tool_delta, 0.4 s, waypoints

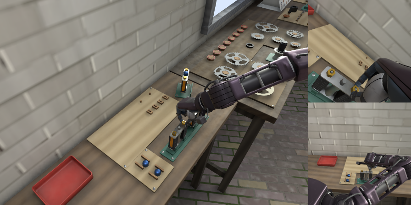R 107 565 482, 0 100 0, -73 0 69, 3, tips 12 27 104, 14 49 106, 6 38 58, -8 34 53, -18 34 48. Base. Camera 1536, 0 70 71, 100 -1 0

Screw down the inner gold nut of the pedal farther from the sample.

R500500500500500500505t493497500i506503500m500500500r500500500l500500500 B500500500
